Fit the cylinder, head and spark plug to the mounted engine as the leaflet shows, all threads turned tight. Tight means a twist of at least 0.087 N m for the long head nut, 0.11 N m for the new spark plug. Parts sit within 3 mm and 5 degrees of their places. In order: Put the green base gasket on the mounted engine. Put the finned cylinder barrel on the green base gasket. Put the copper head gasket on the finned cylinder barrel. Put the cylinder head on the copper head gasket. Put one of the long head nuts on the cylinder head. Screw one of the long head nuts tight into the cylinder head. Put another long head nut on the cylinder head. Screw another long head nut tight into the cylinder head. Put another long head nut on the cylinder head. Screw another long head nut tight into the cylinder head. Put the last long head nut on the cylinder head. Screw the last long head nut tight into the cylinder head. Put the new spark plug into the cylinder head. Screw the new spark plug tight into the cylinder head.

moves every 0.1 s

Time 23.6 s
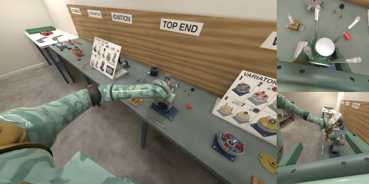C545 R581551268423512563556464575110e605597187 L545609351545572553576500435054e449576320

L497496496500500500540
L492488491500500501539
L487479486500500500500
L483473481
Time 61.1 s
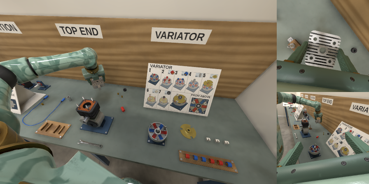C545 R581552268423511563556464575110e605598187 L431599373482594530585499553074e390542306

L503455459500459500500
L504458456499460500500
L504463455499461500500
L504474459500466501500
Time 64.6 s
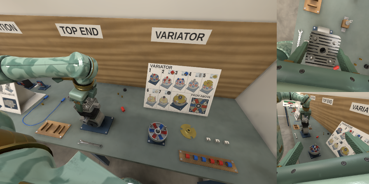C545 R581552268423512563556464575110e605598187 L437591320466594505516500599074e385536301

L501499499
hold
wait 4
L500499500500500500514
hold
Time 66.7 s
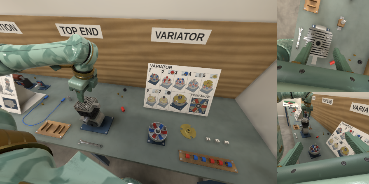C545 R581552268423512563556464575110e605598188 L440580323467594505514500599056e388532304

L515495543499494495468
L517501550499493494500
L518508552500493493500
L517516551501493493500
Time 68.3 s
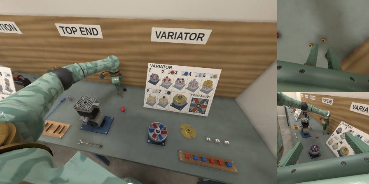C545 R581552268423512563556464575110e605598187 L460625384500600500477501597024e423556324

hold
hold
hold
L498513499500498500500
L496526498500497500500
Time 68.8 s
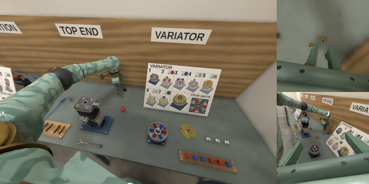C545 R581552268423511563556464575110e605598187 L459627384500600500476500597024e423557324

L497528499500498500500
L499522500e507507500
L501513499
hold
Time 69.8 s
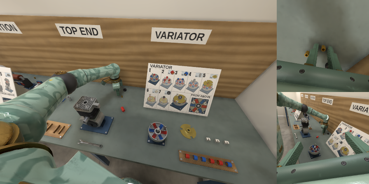C545 R581552268423512563556464575110e605598187 L459637384500600500474500597024e425561323

hold
hold
hold
L500499500500500500476
hold
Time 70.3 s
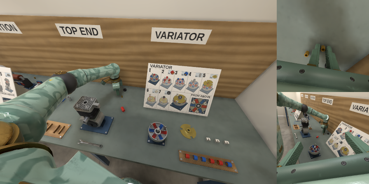C545 R581552268423512563556464575110e605598187 L458637384500600500474500597009e425561323

hold
hold
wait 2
L499488496500494500500
L497474491500487500500
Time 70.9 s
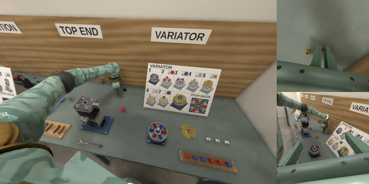C545 R581552268423512563556464575110e605598187 L458633383500600500468500595009e423560323

L494463482500477500500
L493457473500469500500
L491455468499465500500
L491455465498464500500
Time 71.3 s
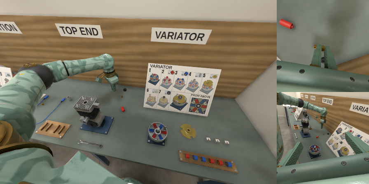C545 R581552268423511563556464575110e605598187 L455615371500600501429499570009e409550319

L490456464498463500500
L490457463499463500500
L490458461499464500500
L489459460499464500500
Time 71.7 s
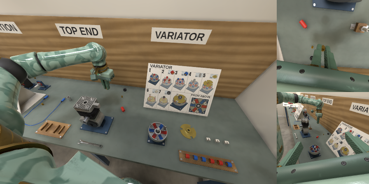C545 R581552268423511563556464575110e605598187 L451596355500600501403500523009e396541312

L489461459499463499500
L489464457499463499500
L488467455498464500500
L488472455498465500500
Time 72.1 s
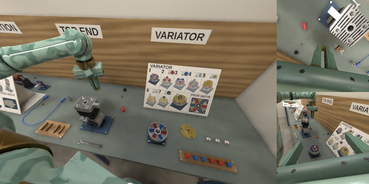C545 R581552268423511563556464575110e605598187 L447581336501600501405501468009e385536301

L490481461499471500500
L492490469499478500500
L495496482499487500500
hold
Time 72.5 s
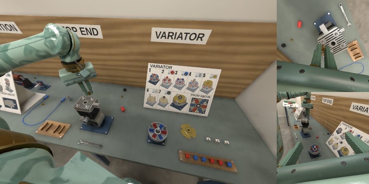C545 R581552268423511563556464575110e605598187 L444577325501600501417501444009e380536294

hold
hold
hold
L500502499
L500504500
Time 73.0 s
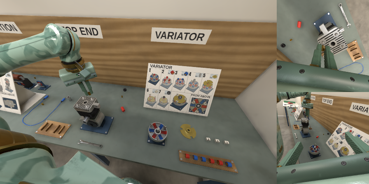C545 R581552268423512563556464575110e605598187 L444578325501600500417501444009e380536294

L499504500
L499504500
L500505500500500501500
L500505500
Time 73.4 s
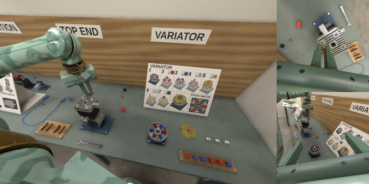C545 R581552268423512563556464575110e605598187 L444580325501600500417501444009e380536294

L500505500
L500505499
L500505499
L500504500
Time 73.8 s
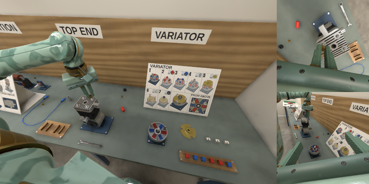C545 R581552268423512563556464575110e605598187 L444582325500600500417500444009e380537294

L499504500
L499505500
L500505500
L500505499
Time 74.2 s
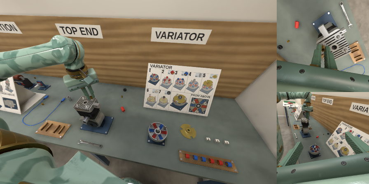C545 R581552268423512563556464575110e605598187 L444584325500600500417500444009e380537294

hold
hold
hold
L500502500500524500500
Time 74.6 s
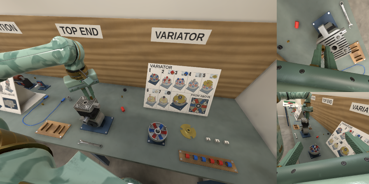C545 R581552268423512563556464575110e605598187 L444585325500600500417500444009e380537294

L500502500500548500500
L500502500500557500500
L500502500499557501500
L500502500500557501500
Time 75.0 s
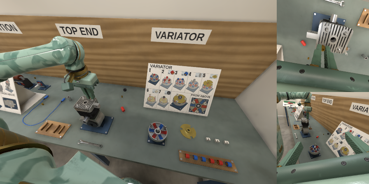C545 R581552268423511563556464575110e605598187 L444585325500600500404500529009e380537294

L500502500500558500500
L500502500500558500500
L500502500500558501500
L500502500500558501500
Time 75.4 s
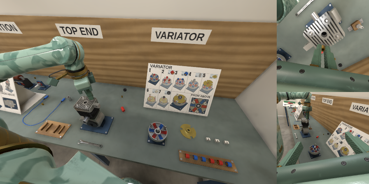C545 R581552268423511563556464575110e605598187 L444585325500600501461500592009e380538293

L501502500499557501500
L501502500499557501500
L500502500500558500500
L500502500500558500500
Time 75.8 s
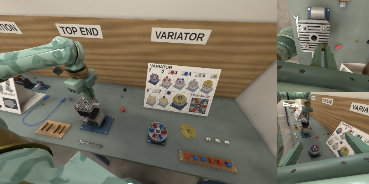C545 R581552268423511563556464575110e605598188 L444585325500600500544500590009e380538294

L500502500500558500500
L500502500500558500500
L500502500500558500500
L500502500499557500500
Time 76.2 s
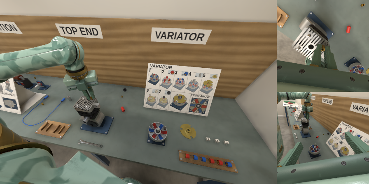C545 R581552268423511563556464575110e605598187 L444585325500600500597500524009e380538293

L500502500499557501500
L500502500500558501500
L500502500500558500500
L500502500500558500500
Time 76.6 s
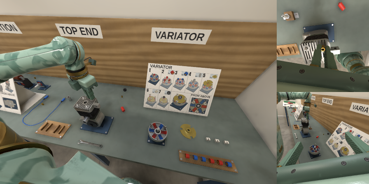C545 R581552268423511563556464575110e605598187 L444585325500600500587500451009e380538294

L500502500500558500500
L500502500500557500500e500499501
L500502500500553500500
L500502500500534500500
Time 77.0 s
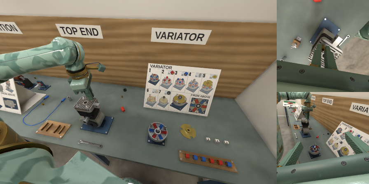C545 R581552268423511563556464575110e605598187 L444585325500600501515501401009e380538294

hold
hold
hold
L500500500
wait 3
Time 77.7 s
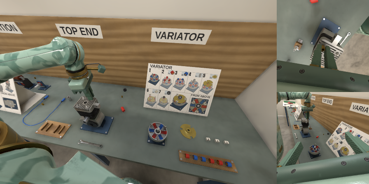C545 R581552268423512563556464575110e605598187 L444585325500600500511500401009e380538293

L500501500500499500510
L500501500500494500508
L500501500500475500500
L500500499500454500500
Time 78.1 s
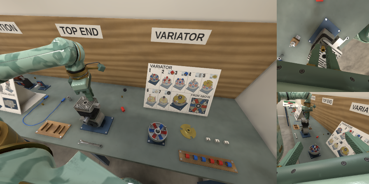C545 R581552268423512563556464575110e605598187 L444586325500600500537500407017e380538293

L500500499500445500500
L500500500500443500500
L500499500500443500500
L500499500500443500500
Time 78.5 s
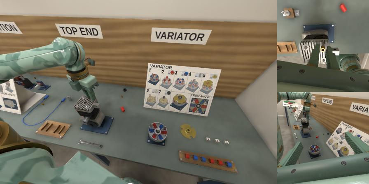C545 R581552268423512563556464575110e605598187 L444586325500600500591500458017e380538294

L500500500501443500500
L500500500501443500500
L500500499500443500500
L500500499500443500500
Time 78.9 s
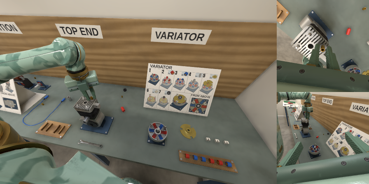C545 R581552268423512563556464575110e605598187 L444586325500600500586500551017e380538294

L500499500500443500500
L500499500500443499500
L500500500501442499500
L499500500500442500500
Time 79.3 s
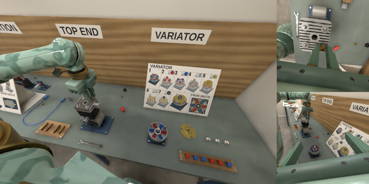C545 R581552268423512563556464575110e605598187 L444586325500600501516499599017e380538294

L500499500500443500500
L500499500500443500500
L500500499500443500500
L500500499500443500500
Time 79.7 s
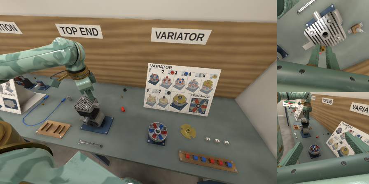C545 R581552268423512563556464575110e605598187 L444586325500600500435500576017e380539294

L500500500500443500500
L500500500500443500500
L500500499501443499500
L500500499501443499500
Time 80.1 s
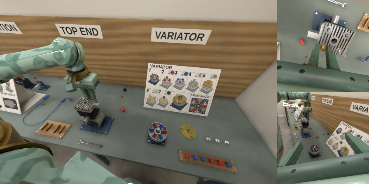C545 R581552268423512563556464575110e605598187 L444586325500600501400500499017e380539294

L499499500500443500500
L500499500500447500500
L500500500500467500500
hold
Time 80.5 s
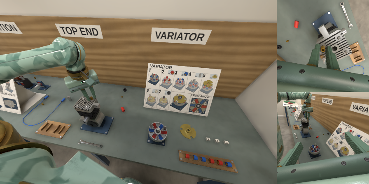C545 R581552268423512563556464575110e605598187 L444586325499600500419500442017e380539294

L500499500500498500500
hold
hold
L500500499500501500483
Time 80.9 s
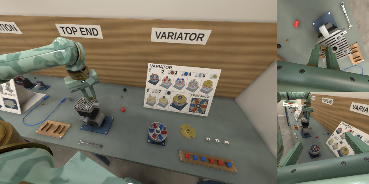C545 R581552268423512563556464575110e605598187 L444586325499600500419499441017e380539294

L500500499500506500500
L500500499500525500500
L500500500500546500500
L500500500500556500500
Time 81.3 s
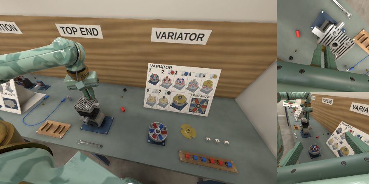C545 R581552268423512563556464575110e605598187 L444586325499600500403500474009e380539294

L500500500500557500500
L500500500499557500500
L500500500499557500500
L500500500500558500500
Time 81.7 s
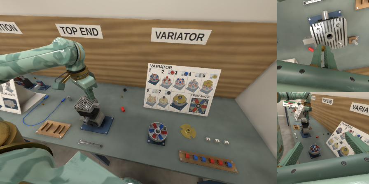C545 R581552268423512563556464575110e605598187 L444586325500600500418500557009e380539294

L500500500500558500500
L500500500500557501500
L500500500500557500500
L500500500500557500500
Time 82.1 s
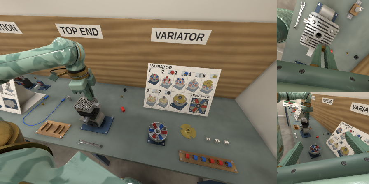C545 R581552268423512563556464575110e605598187 L444586325500600500502500600009e380539294

L500500500500557500500
L500500500500558500500
L500500500500558500500
L500500500500557500500
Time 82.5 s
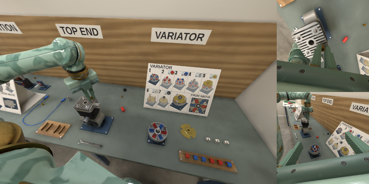C545 R581552268423512563556464575110e605598187 L444586325500600500578500562009e380539294

L500500500500557500500
L500500500500558501500
L500500500500558500500
L500500500500557500500
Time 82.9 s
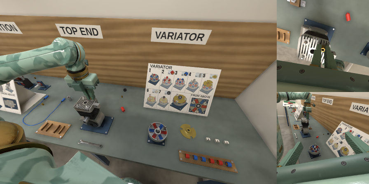C545 R581552268423512563556464575110e605598187 L444586325500600500600500491009e380539294

L500500500500557500500
L500500500500557500500
L500500500500557500500
L500500500500558500500
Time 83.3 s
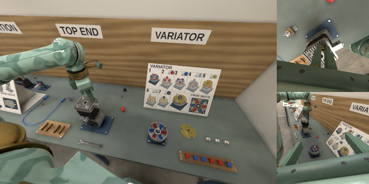C545 R581552268423512563556464575110e605598187 L444586325500600500557500418009e380540294

L500500500500554500500
L500500500500533500500
L500500500500511500500
hold
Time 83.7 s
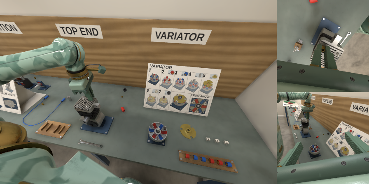C545 R581552268423512563556464575110e605598187 L444586325500600500509500400009e380540294

hold
L500500500500499500510
L500500500500494500508
L500500500500474500500
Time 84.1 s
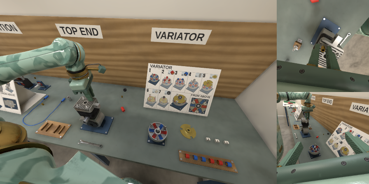C545 R581552268423512563556464575110e605598187 L444586325500600500518500402017e380540294

L500499499500454500500
L500499499500445500500
L500500500500443500500
L500500500501443500500
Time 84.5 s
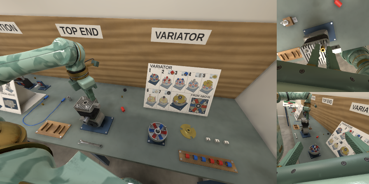C545 R581552268423512563556464575110e605598187 L444586325500600500585500447017e380540294

L500500500501443500500
L500499500500443500500
L500499500500443500500
L499500500500443500500
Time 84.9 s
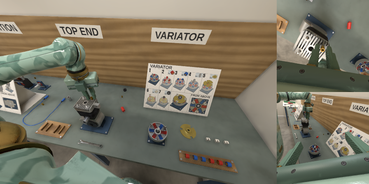C545 R581552268423512563556464575110e605598187 L444586325499600500598500520017e380540294

L499500499500443500500
L500499499501443500500
L500499500501443500500
L500500500500443499500
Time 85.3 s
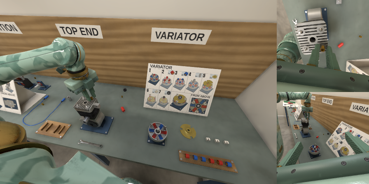C545 R581552268423512563556464575110e605598187 L444586325500600501539500592017e380540294

L500500500500443499500
L500500499500442500500
L500500499500442500500
L500500500500443500500
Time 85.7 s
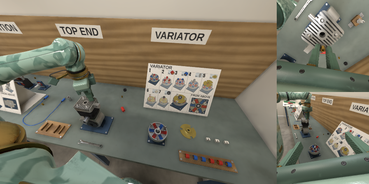C545 R581552268423512563556464575110e605598187 L444586325500600501464499593017e380540294

L500499500500443500500
L500499500500443499500
L500500500500443499500
L500500499500443500500
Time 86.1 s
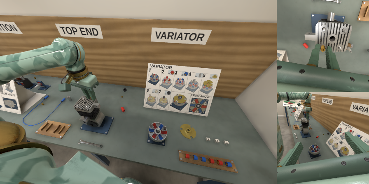C545 R581552268423512563556464575110e605598187 L444586325500600500402500522017e380540294

L500499499500443500500
L500499500501443500500
L500500500501447500500
L500500500500467500500
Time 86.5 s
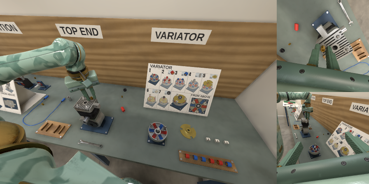C545 R581552268423512563556464575110e605598187 L444586325499600501416500446017e380540294

hold
L500499500500498500500
hold
hold
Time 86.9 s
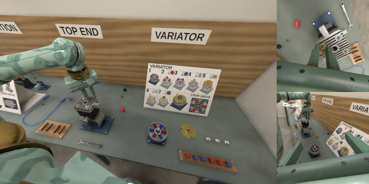C545 R581552268423512563556464575110e605598187 L444586325499600500419499442017e380540294

L500500499500501500483
L500500499500506500500
L500500500500525500500
L500500500500546500500
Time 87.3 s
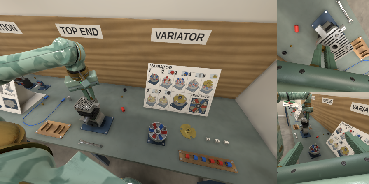C545 R581552268423512563556464575110e605598187 L444586325499600500406499466009e380540294

L500500500500556500500
L500500500499557500500
L500500500499557500500
L500500500500557500500
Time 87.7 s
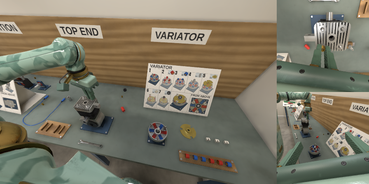C545 R581552268423512563556464575110e605598187 L444586325500600500413500549009e380540294

L500500500500557500500
L500500500500557500500
L500500500500558501500
L500500500500558501500
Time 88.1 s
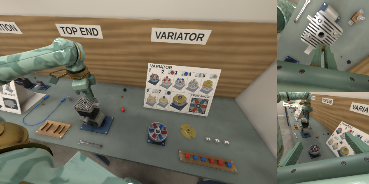C545 R581552268423512563556464575110e605598187 L444586325499600500482500598009e380540294

L500500500500557500500
L500500500500557500500
L500500500500557500500
L500500500500558500500
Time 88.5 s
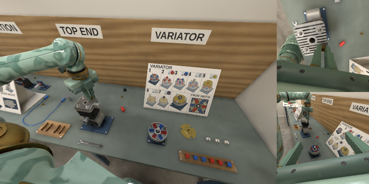C545 R581552268423512563556464575110e605598187 L444586325500600500564500577009e380540294

L500500500500558500500
L500500500500557500500e500498501
L500500500500557500500
L500500500500557501500
